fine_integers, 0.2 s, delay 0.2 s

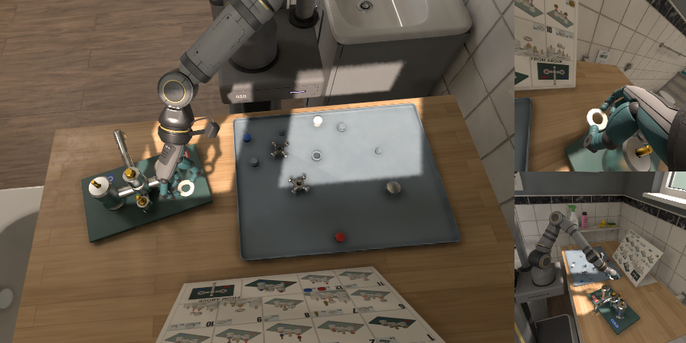R 479 -170 953, 27 25 -93, 67 -74 -1, 19, tips 14 17 91, 14 60 92, 5 37 56. Base. Camera 747 -16 1600, -42 0 -91, 7 100 -3
47895,-16982,95311,-27561,-10597,-5288,1907,1378,1682,9056,1385,5971,9184,519,3728,5569,0,0,0

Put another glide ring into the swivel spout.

44627,-25802,97378,-29405,-6183,-5721,1606,1318,1801,8975,1433,5588,9072,520,3757,5564,10,1,0
